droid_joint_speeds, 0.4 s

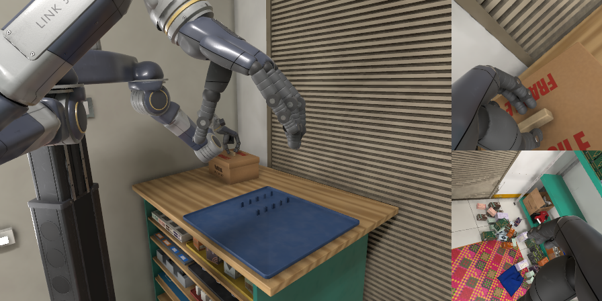R joints 67 94 -48 94 80 -98 23, 482 -343 435, 0 0 -100, 100 0 0, 96, tips 15 -12 123, 21 106 124, 4 106 125, -13 107 122, -28 104 102. L joints 55 49 49 73 -1 -86 -57, 243 725 133, 5 3 -100, -73 -68 -6, 26, tips 15 -26 124, 24 -67 126, 6 -67 125, -10 -40 64, -21 -38 58. Torso joints 669. Base. Camera 540 -701 510, -22 94 -25, 98 21 -4

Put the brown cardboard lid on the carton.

[0.00, 0.00, 0.00, 0.00, 0.00, 0.00, 0.00, 0.00, 0.000, 0.000, 0.000, 0.000, 0.000, 0.000, 0.000, 0.000, 0.000, 0.000, 0.000, 0.000, 0.000, 0.000, 0.000, -0.09, 0.08, -0.06, 0.56, -0.08, -0.57, 0.11, 0.73, 0.000, 0.000, 0.000, 0.000, 0.000, 0.000, 0.000, 0.000, 0.000, 0.000, 0.000, 0.002, -0.001, -0.002, 0.002, -0.002, 0.000, 0.000, 0.000]
